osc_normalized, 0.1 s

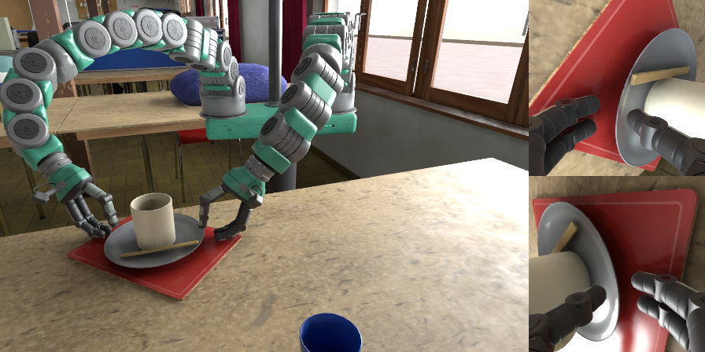R 710 -482 41, 31 59 -74, -34 -66 -67, 24, tips 0 -18 145, 12 21 146, -12 26 146. L 749 -265 41, 9 -66 -74, 10 -74 67, 25, tips 0 17 145, 12 -23 147, -12 -26 146. Camera 1395 -235 436, -91 12 -40, 13 99 -1

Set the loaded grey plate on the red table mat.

[-0.070, -0.015, 0.091, 0.000, 0.000, 0.000, 0.60, 0.000, 0.000, 0.000, 0.000, 0.000, 0.000, 0.000, -0.025, -0.001, -0.050, 0.073, 0.090, 0.000, 0.000, 0.000, 0.59, 0.000, 0.000, 0.000, 0.000, 0.015, 0.000, 0.000, 0.019, -0.003]
